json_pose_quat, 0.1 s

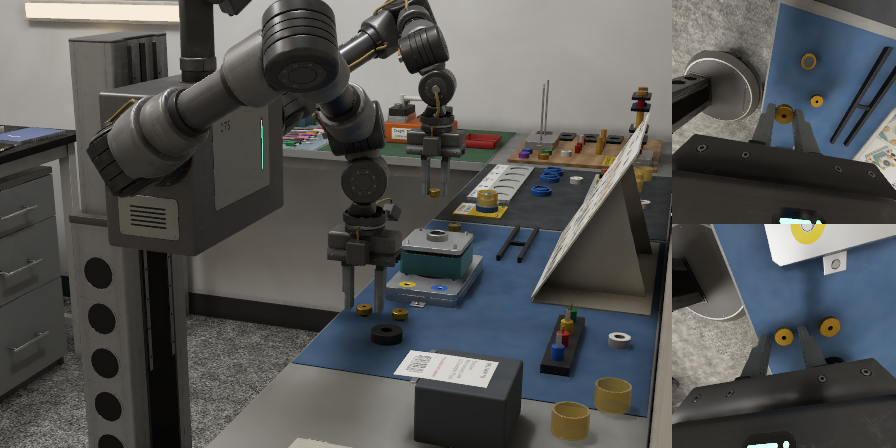R 417 -135 22, 0 0 -100, 100 3 0, 39. L 400 326 103, 0 -1 -100, 100 3 0, 25. Base. Camera 908 -1486 566, -36 89 -28, 93 37 0
{"right": {"position": [0.417, -0.135, 0.022], "rotation": [0.002, -0.696, -0.718, 0.001], "gripper": 0.039}, "left": {"position": [0.400, 0.326, 0.103], "rotation": [0.003, 0.695, 0.719, -0.001], "gripper": 0.025}, "base": [0.000, 0.000, 0.000]}

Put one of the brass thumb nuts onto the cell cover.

{"right": {"position": [0.417, -0.134, 0.017], "gripper": 0.022}, "left": {"gripper": 0.020}}
